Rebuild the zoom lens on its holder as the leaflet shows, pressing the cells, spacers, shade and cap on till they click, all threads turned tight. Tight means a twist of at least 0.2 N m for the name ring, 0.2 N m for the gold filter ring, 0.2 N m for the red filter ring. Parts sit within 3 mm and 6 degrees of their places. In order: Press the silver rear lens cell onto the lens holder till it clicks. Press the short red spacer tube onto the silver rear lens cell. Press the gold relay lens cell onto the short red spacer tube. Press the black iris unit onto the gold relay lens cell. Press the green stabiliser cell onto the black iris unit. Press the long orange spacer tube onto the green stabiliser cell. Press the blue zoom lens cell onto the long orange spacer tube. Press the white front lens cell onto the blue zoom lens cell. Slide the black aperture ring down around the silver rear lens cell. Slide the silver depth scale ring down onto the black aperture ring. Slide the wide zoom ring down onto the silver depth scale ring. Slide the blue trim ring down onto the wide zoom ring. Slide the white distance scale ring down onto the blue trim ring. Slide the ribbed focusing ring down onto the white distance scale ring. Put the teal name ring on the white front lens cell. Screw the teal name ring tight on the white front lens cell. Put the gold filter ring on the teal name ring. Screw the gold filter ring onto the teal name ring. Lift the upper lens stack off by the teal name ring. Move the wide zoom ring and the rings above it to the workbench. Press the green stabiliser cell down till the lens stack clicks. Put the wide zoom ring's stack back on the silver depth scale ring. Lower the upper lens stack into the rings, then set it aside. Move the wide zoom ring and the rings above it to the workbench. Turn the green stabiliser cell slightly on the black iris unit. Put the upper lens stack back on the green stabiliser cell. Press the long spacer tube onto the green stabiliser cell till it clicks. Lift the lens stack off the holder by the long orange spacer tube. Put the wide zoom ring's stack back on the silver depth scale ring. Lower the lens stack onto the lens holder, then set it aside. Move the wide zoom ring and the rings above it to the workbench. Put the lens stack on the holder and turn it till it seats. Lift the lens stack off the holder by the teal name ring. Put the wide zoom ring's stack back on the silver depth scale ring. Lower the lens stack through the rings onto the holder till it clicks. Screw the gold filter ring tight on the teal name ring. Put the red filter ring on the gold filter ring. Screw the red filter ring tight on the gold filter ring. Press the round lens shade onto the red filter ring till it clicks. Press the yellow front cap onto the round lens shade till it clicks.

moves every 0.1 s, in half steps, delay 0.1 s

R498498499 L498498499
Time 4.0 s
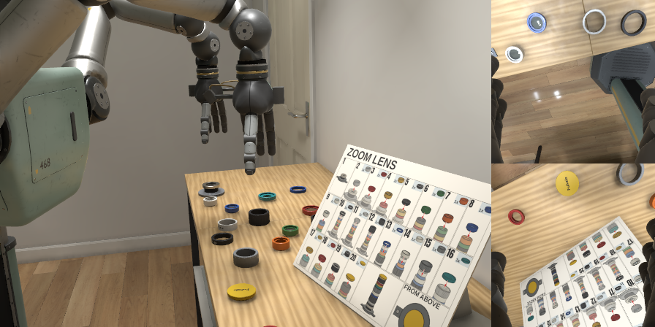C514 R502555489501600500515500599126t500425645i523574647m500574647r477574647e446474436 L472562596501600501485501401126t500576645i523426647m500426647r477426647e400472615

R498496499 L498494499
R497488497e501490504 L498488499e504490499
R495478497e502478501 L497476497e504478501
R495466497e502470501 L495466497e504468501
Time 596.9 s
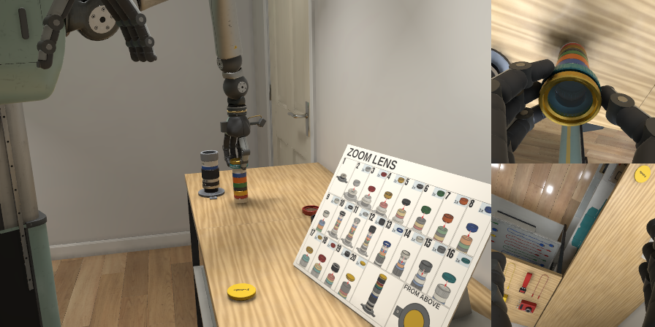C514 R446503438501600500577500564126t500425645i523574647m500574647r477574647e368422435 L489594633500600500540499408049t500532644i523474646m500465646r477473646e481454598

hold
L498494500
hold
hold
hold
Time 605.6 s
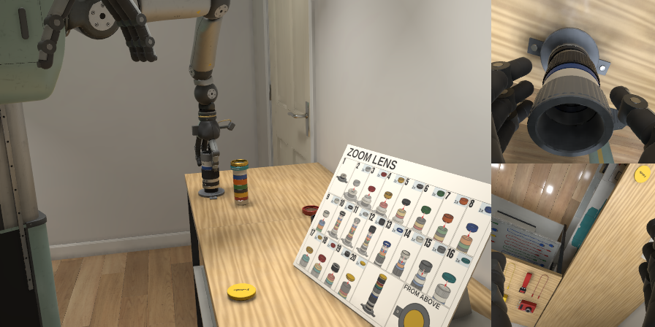C514 R446502438501600500577500564126t500425645i523574647m500574647r477574647e369423435 L464603662500600500540500408072t500545645i523455647m500455647r477454647e475474611

L498516499r500504500
L498506500t500499500i500501500m500501500r500500499
Lt500493500i500503500m500504500r500503500
Lt500499500i500501500m500501500
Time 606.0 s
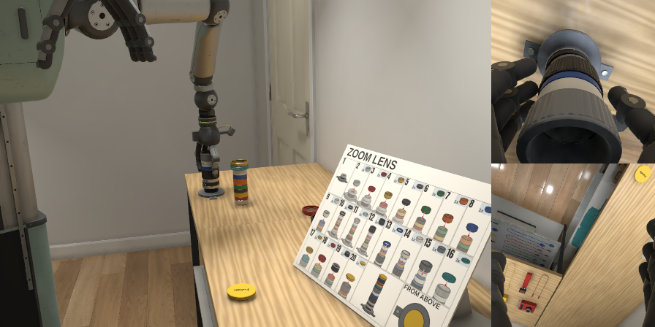C514 R446503438501600500577500564126t500425645i523574647m500574647r477574647e369423435 L464606662500600500540500408066t500543645i523459647m500459647r477457647e475478612

Lt500496500i500503500m500502500
Lt500499500i500501500m500501500r500501500
Lt500495500i500505500m500505500r500504500
Lt500493500i500507500m500508500r500507500
Lt500490500i500510500m500511500r500510500
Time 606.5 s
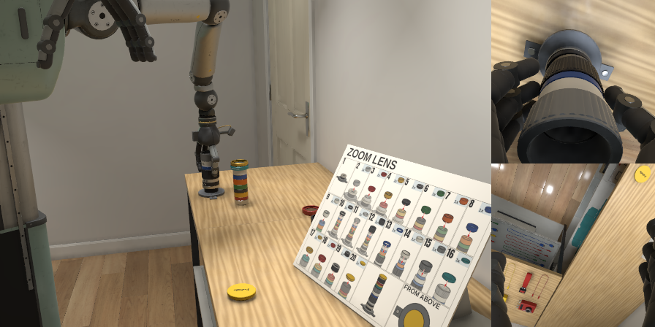C514 R446503438501600500577500564126t500425645i523574647m500574647r477574647e369423435 L464606662500600500540500408058t500538645i523462647m500463647r477461647e475478612

Lt500501500i500505500m500500499r500511500
Lt500501500i500505500m500499500r500505500
Lt500497499i500501499m500502499r500501499
Lt500489498i500504499m500506499r500502499
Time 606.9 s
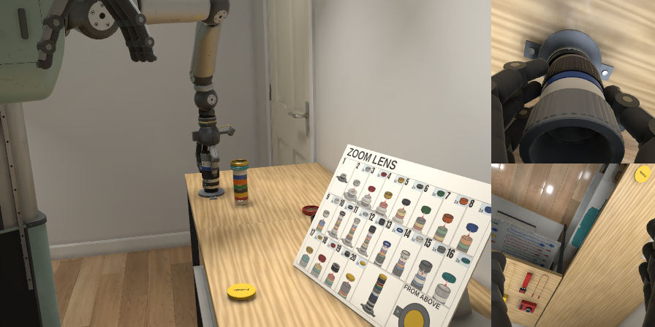C514 R446503438501600500577500564126t500425645i523574647m500574647r477574647e369423435 L464606662500600500540500408056t500537645i523469647m500463647r477471647e475478612

Lt500483497i500507499m500510499r500505499
Lt500481496i500508499m500512499r500507499
Lr500507498
Lt500482496i500509498m500514498r500508498
hold
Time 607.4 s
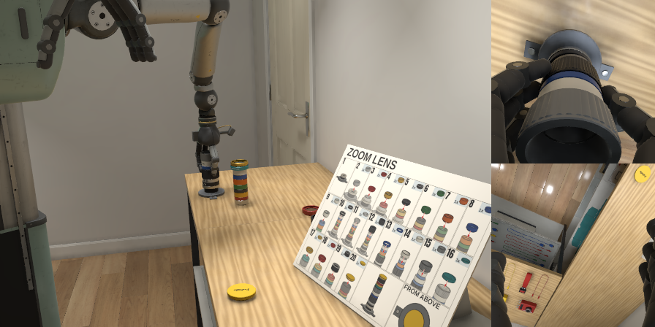C514 R446503438501600500577500564126t500425645i523574647m500574647r477574647e369423435 L464606662500600500540500408052t500533645i523472646m500463647r477471646e475478612

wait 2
L498494500
L498488500
L498482500
L500480500
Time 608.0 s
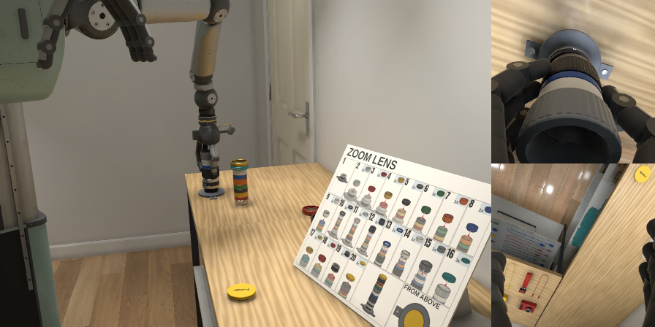C514 R446503438500600500577500564126t500425645i523574647m500574647r477574647e369423435 L464605662500600500540500408052t500533645i523472646m500464647r477472646e475477612

L511480502
L523484503
L540490505
L555496507
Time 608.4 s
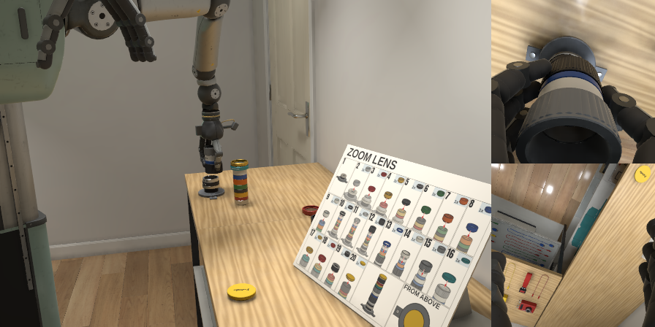C514 R446503438501600500577500564126t500425645i523574647m500574647r477574647e369423435 L468601663500600500540500408052t500533645i523472646m500464647r477472646e475474611

L568504509
L570510510
L572520508500502500500
L569528506
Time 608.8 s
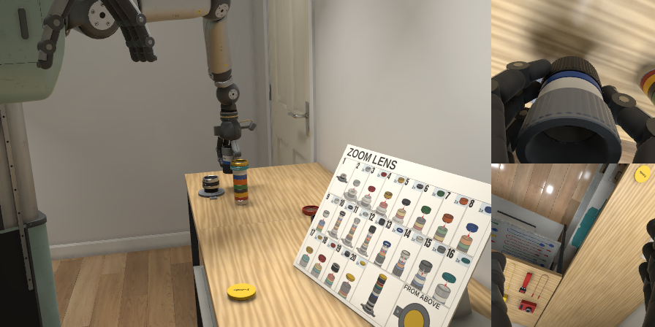C514 R446503438500600500577500564126t500425645i523574647m500574647r477574647e369423435 L484603665500600500540500408052t500533645i523472646m500464647r477472646e476475611

L563536506
L551542506502500500500
L538544503
L523540503
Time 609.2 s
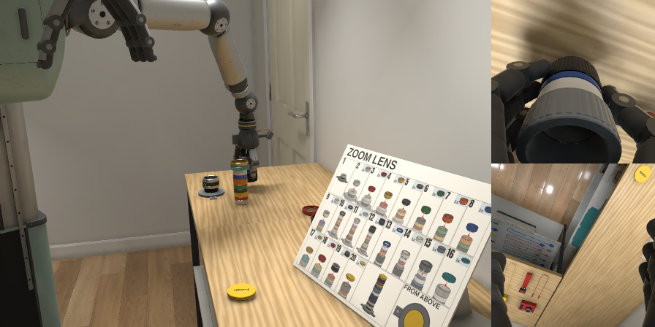C514 R446503438501600500577500564126t500425645i523574647m500574647r477574647e369423435 L497612666500600500539500408052t500533645i523472646m500464647r477472646e474485613

L511530502
L502520501
L500510500
L498504499
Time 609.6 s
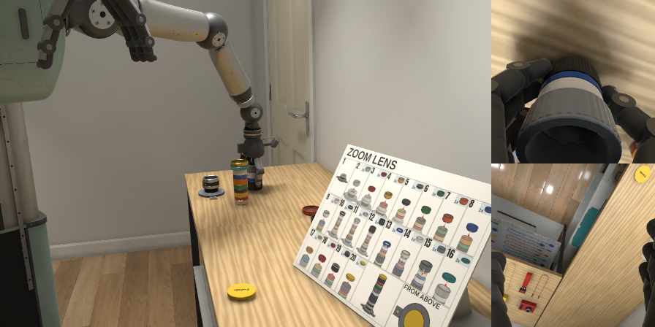C514 R446503438501600500577500564126t500425645i523574647m500574647r477574647e369423435 L500619666500600501540501408052t500533645i523472646m500464647r477472646e472495613

hold
hold
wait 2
L496500499
L496502499
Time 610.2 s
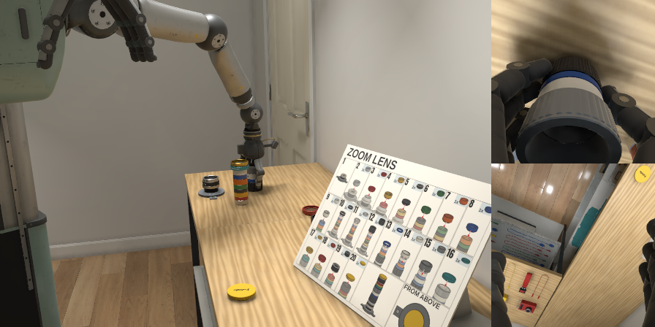C514 R446503438501600500577500564126t500425645i523574647m500574647r477574647e369423435 L500619666500600501540501408052t500533645i523472646m500464647r477472646e472496613

L498502500
L498500500
L496502499
hold
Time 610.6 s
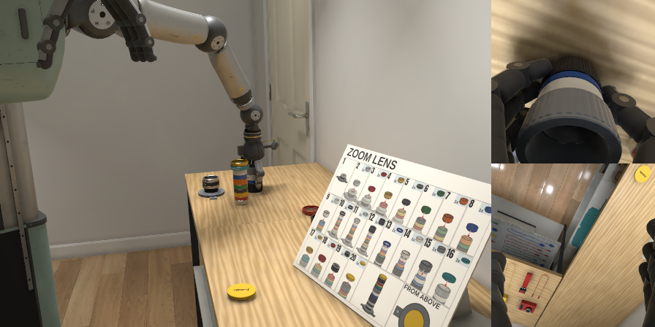C514 R446503438501600500577500564126t500425645i523574647m500574647r477574647e369423435 L500620666500600501539501408052t500533645i523472646m500464647r477472646e472497613

L498500499
L498498499
hold
hold
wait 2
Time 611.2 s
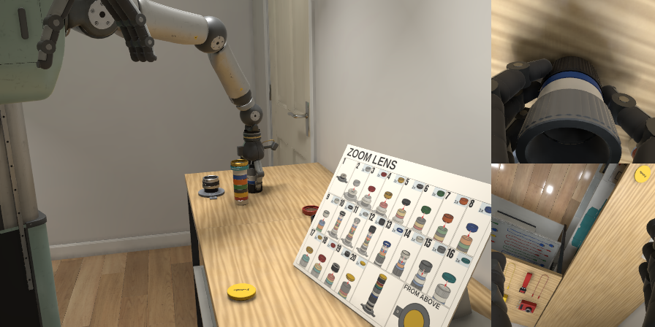C514 R446503438501600500577500564126t500425645i523574647m500574647r477574647e369423435 L500621666500600501540501408052t500533645i523472646m500464647r477472646e472497613

hold
L498498500498500500500t500491498i500504499m500507499r500504499
Lt500501500i500501500m500501500r500501500
Li500499500m500499500r500499500
hold
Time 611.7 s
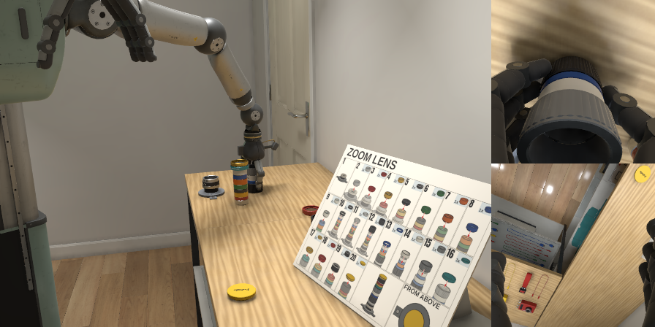C514 R446503438501600500577500564126t500425645i523574647m500574647r477574647e369423435 L500621666500600500540500408055t500536645i523472646m500463647r477471646e471498614

Lt500500499i500498500m500499500r500498500
Lt500501500m500498500r500498500
Lt500504500i500494500m500495500r500494500
Lt500508500i500488500m500492500r500490500
Lt500507500i500490500m500494500
Lt500504500m500498500
